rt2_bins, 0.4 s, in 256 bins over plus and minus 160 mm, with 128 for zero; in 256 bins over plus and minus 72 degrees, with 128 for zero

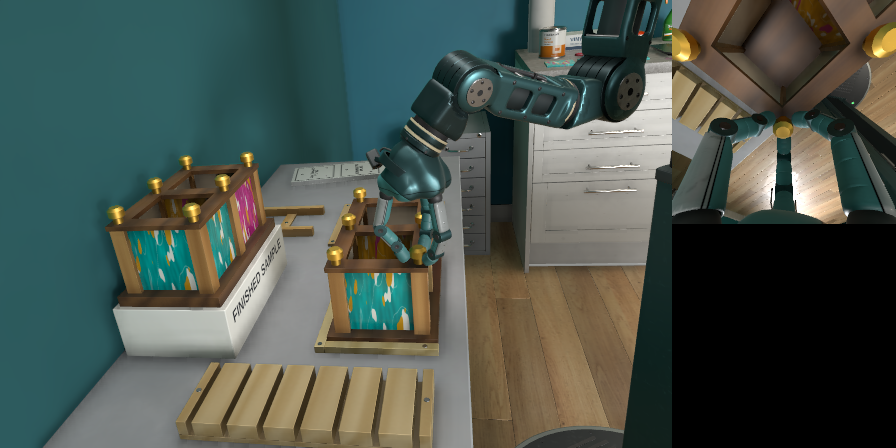R 74 394 155, 0 0 -100, -32 -95 0, 23, tips 0 -21 153, 17 10 152, -17 10 153. Base. Camera -560 735 525, 86 -30 -40, -37 -92 -11

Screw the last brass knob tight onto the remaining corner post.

0 128 128 128 128 128 44 245 128 129 127 126 128 128 129 127 128 128 128 128
